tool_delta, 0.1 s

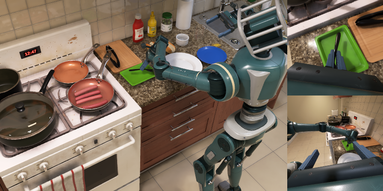R 409 1008 1583, -87 31 -39, -45 -16 88, 110. L 14 1292 1580, -54 82 -19, -2 21 98, 8. Camera 2272, 1 69 72, 100 -2 0

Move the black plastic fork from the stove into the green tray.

R500500500 L504506518501500498493
